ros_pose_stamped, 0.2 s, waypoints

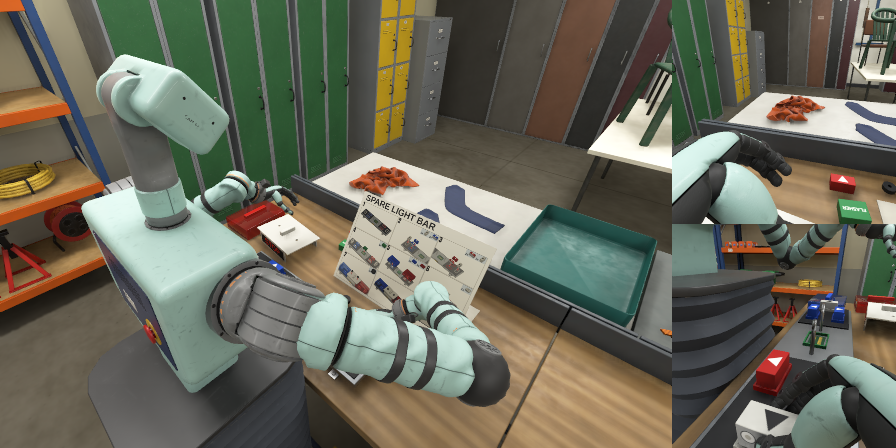R 279 -188 76, -68 0 -73, 1 100 -1, 21, tips 12 20 105, 18 54 105, 3 55 105. L 442 242 215, 41 -58 -71, -82 -57 0, 49, tips 13 -8 105, 18 -70 105, 3 -70 105. Base. Camera -141 -511 806, 59 57 -57, 69 -73 -1
right_pose: {position: {x: 0.2792, y: -0.1877, z: 0.0758}, orientation: {x: -0.006, y: -0.930, z: 0.002, w: 0.368}}
right_gripper: {position: 0.0213}
right_thumb: {thumb_x: 0.0123, thumb_y: 0.0204, thumb_z: 0.1046}
right_index: {index_x: 0.0176, index_y: 0.0539, index_z: 0.1054}
right_middle: {middle_x: 0.0032, middle_y: 0.0547, middle_z: 0.1051}
left_pose: {position: {x: 0.4418, y: 0.2416, z: 0.2155}, orientation: {x: 0.819, y: -0.427, z: 0.340, w: 0.178}}
left_gripper: {position: 0.0494}
left_thumb: {thumb_x: 0.0126, thumb_y: -0.0083, thumb_z: 0.1047}
left_index: {index_x: 0.0181, index_y: -0.0705, index_z: 0.1052}
left_middle: {middle_x: 0.0035, middle_y: -0.0701, middle_z: 0.1052}
base: {forward: 0.0000, left: 0.0000, turn_left: 0.000}

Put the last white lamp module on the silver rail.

right_pose: {position: {x: 0.2792, y: -0.1877, z: 0.0715}, orientation: {x: -0.006, y: -0.930, z: 0.002, w: 0.367}}
right_gripper: {position: 0.0063}
right_thumb: {thumb_x: 0.0134, thumb_y: 0.0344, thumb_z: 0.1014}
right_index: {index_x: 0.0171, index_y: 0.0443, index_z: 0.1025}
right_middle: {middle_x: 0.0035, middle_y: 0.0503, middle_z: 0.1033}
left_pose: {position: {x: 0.4417, y: 0.2415, z: 0.2155}, orientation: {x: 0.819, y: -0.427, z: 0.340, w: 0.178}}
left_thumb: {thumb_x: 0.0128, thumb_y: -0.0079, thumb_z: 0.1046}
left_index: {index_x: 0.0179, index_y: -0.0708, index_z: 0.1049}
left_middle: {middle_x: 0.0035, middle_y: -0.0702, middle_z: 0.1051}
base: {forward: -0.0001, left: 0.0000, turn_left: 0.000}
